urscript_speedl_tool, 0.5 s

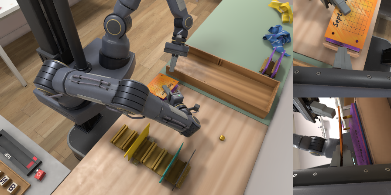R 85 750 615, -38 8 92, -7 99 -12, 3. L 125 739 728, -21 77 -61, -95 0 32, 0. Base. Camera 849, 0 80 60, 100 0 0

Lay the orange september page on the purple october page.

speedl(in_tool([0.001, 0.002, 0.001, 0.01, 0.00, 0.01]), a=5) # right
rq_move(254) # right
speedl(in_tool([0.007, 0.002, 0.008, 0.00, 0.00, 0.00]), a=5) # left
rq_move(254) # left
set_base([0.000, 0.000, 0.000])
